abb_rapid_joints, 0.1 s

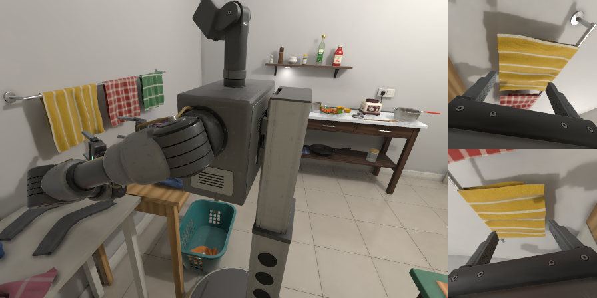R joints 73 41 -118 88 54 -11 -20, 706 -199 335, 83 53 19, 21 2 -98, 94. L joints 70 13 -121 88 76 -45 -48, 677 21 336, 93 -30 20, -22 -3 98, 94. Torso joints 738. Base. Camera -139 607 714, 30 -86 -42, -94 -34 2
T_ROB_R: MoveAbsJ [72.8,41.1,-118.1,88.0,53.8,-10.6,-19.6], vmax, fine, tool0;
T_ROB_R: g_MoveTo 94.4;
T_ROB_L: MoveAbsJ [69.6,13.4,-120.7,88.4,75.9,-44.9,-47.5], vmax, fine, tool0;
T_ROB_L: g_MoveTo 93.7;
Set_torso [738.0];
Set_base [0.0,0.0,0.0];

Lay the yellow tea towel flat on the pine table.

T_ROB_R: MoveAbsJ [69.1,36.4,-116.2,75.8,56.6,-5.6,-16.1], vmax, fine, tool0;
T_ROB_L: MoveAbsJ [66.0,12.8,-116.5,79.0,69.7,-37.5,-42.4], vmax, fine, tool0;
Set_torso [739.0];
